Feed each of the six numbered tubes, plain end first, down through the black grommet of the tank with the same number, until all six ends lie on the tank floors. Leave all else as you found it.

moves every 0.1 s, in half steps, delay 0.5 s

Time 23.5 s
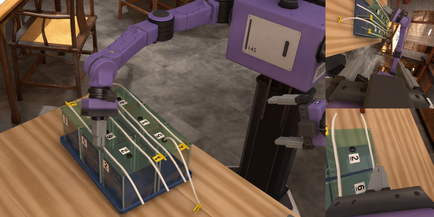C536 R465701483501583444421467449002e506655587 L576653458435544561473411536094e667624487

R544500527524502482500
R528492519
R516480508510500492512
R515472503
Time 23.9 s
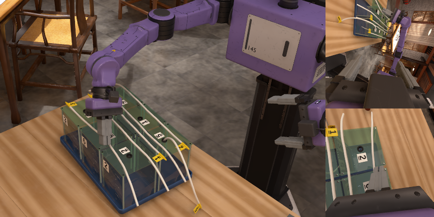C536 R469702485506587450419475447002e506653587 L576653458435544561473411536094e667624487

R521468497503500495500
R525472495
R523480494
R517488497501500498500
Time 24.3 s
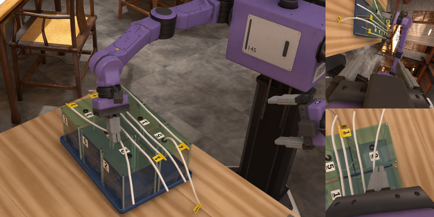C536 R476702490514592462416491446002e507652585 L576653458435544561473411536094e667624487

R508494498
hold
hold
R503508499502506497500
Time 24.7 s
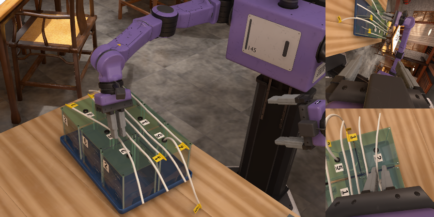C536 R479698490516592464416493446014e508649585 L576653458435544561473411536094e667624487

R503516499504512493500
R503526499506516492500
R503530499506514492500
R503528499
R502522501502506497500
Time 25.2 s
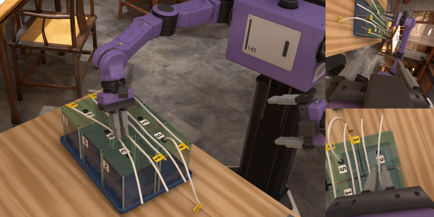C536 R481696489517592464416494446014e508649585 L576653458435544561473411536094e667624487

R500514500
R500508500
hold
R500502500
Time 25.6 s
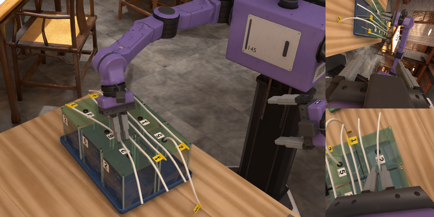C536 R481699489518592465413498451014e509650583 L576653458435544561473411536094e667624487

R500502500500500500492
hold
hold
hold
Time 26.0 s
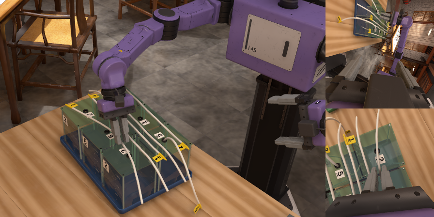C536 R481702489518592466411500454014e509651583 L576653458435544561473411536094e667624487

R500500500500500500497
hold
hold
R499478502499500502507
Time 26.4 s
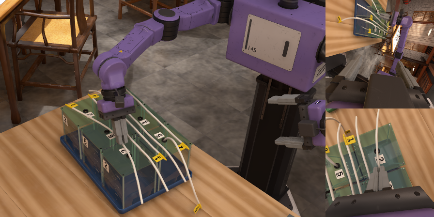C536 R481702489518592466411500454005e509652583 L576653458435544561473411536094e667624487

R499450502
R499404502497498508500
R502364501497498512500
R499336504497496522500
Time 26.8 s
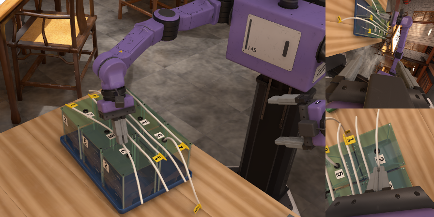C536 R481702489518592466411500454004e510652583 L576653458435544561473411536094e667624487

R496324509499492531500
R487320523505486539500
R478320536510482546500
R469330556517476550500
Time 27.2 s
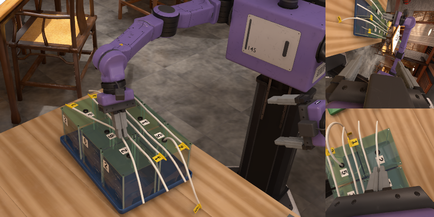C536 R481694489516592465412498453005e509649583 L576653458435544561473411535094e667624487

R461346575525470553500
R447376590535466555500
R430406597542464555500
R408440597548464554500
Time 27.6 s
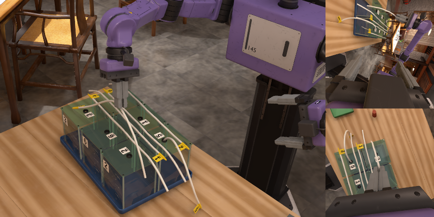C536 R480672490505593465414486450005e510636585 L576653458435544561473411536094e667624487

R391468593550466551500
R385488591545470547500
R390500592540474544500
R402508588532478538500
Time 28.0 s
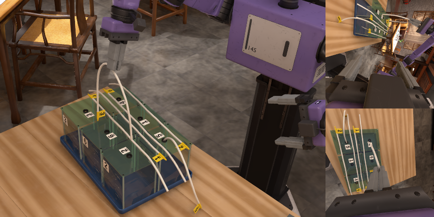C536 R475647499484595473429470437005e516622587 L576653458435544562473411535094e667624487

R418516582526482532500
R434526569519486525500
R449536555513490516500
R464538539508494510500
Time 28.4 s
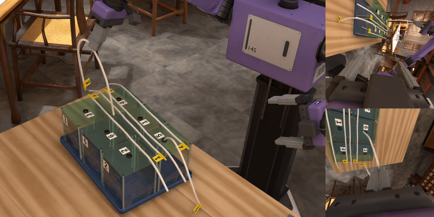C536 R458640515458591493453472416005e517617589 L576653458435544561473411535094e667624487

R476536525
R487530515
R494520508
R498512503
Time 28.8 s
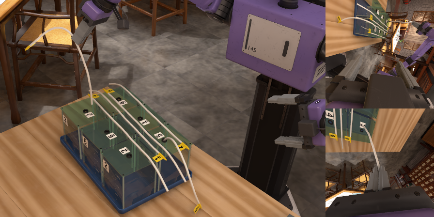C536 R445642527444583500466477409005e510615601 L576653458435544561473411536094e667624487

hold
hold
hold
hold
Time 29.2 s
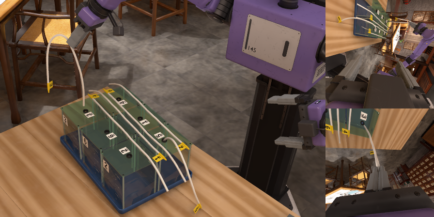C536 R441647531441581501468478408005e506616607 L576653458435544561473411536094e667624487

hold
hold
hold
hold
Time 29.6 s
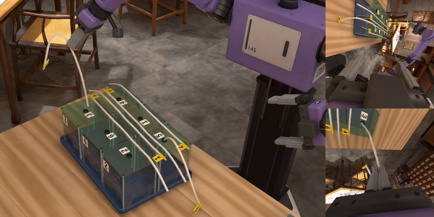C536 R441648532441581501468478408005e505616608 L576653458435544561473411536094e667624487

hold
hold
hold
hold
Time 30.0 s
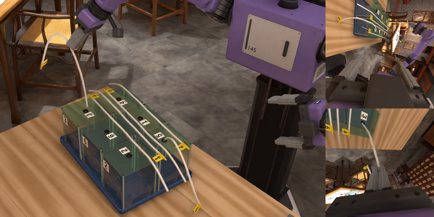C536 R441648532441581501468478408005e505616608 L576653458435544561473411536094e667624487

hold
hold
hold
hold
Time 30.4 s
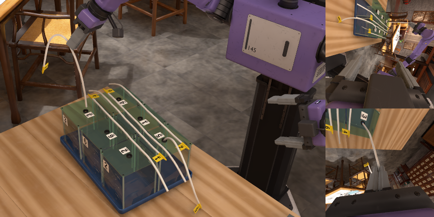C536 R441648532441581501468478408005e505616608 L576653458435544561473411536094e667624487

hold
hold
hold
hold
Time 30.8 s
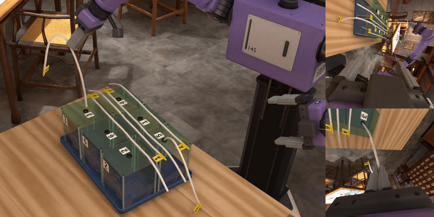C536 R441648531441581501468478408005e505616608 L576653458435544561473411536094e667624487

hold
hold
hold
hold
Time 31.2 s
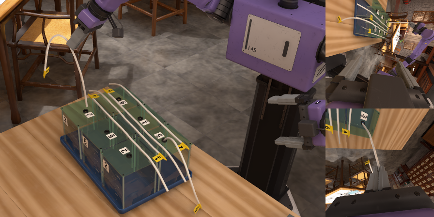C536 R441648531441581501468478408005e505616608 L576653458435544561473411536094e667624487

hold
hold
hold
hold
